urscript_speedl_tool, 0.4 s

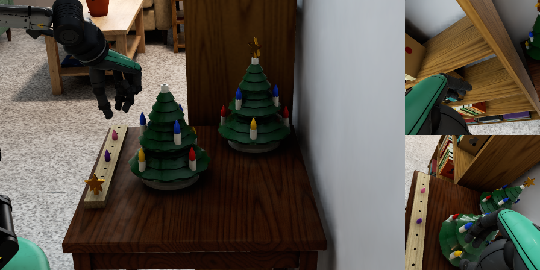R -179 420 1046, 3 100 0, 52 -1 86, 24, tips 15 27 124, 24 66 125, 6 66 125, -10 41 66, -22 39 59. L -219 283 1460, 0 100 0, -93 0 -36, 96, tips 15 12 123, 21 -106 124, 4 -106 125, -13 -107 122, -28 -104 102. Camera 605, -1 42 91, 100 3 0

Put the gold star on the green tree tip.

speedl(in_tool([0.049, -0.097, 0.119, -0.01, 0.02, -0.64]), a=5) # right
rq_move(192) # right
set_thumb([0.000, 0.000, 0.000]) # right
set_index([0.000, 0.000, 0.000]) # right
set_middle([0.000, 0.000, 0.000]) # right
set_ring([0.000, 0.000, 0.000]) # right
set_little([0.000, 0.000, 0.000]) # right
speedl(in_tool([0.000, 0.000, 0.000, 0.00, 0.00, 0.00]), a=5) # left
rq_move(0) # left
set_thumb([0.000, 0.000, 0.000]) # left
set_index([0.000, 0.000, 0.000]) # left
set_middle([0.000, 0.000, 0.000]) # left
set_ring([0.000, 0.000, 0.000]) # left
set_little([0.000, 0.000, 0.000]) # left
